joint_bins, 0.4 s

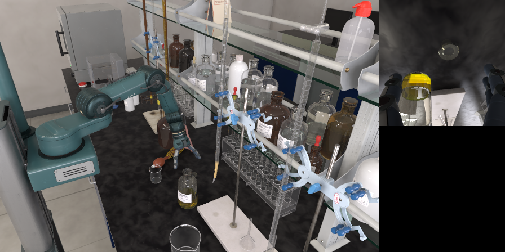R joints -20 4 74 86 -47 26 57, 551 76 109, 11 -30 -95, 99 7 10, 106, tips 0 -61 123, 10 60 123, -10 62 123. Torso joints 925. Camera 104 -886 917, 38 78 -50, 90 -44 -1

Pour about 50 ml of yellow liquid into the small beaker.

116 116 121 164 39 152 202 255 128 126 127 128 128 128 128 128 128 128
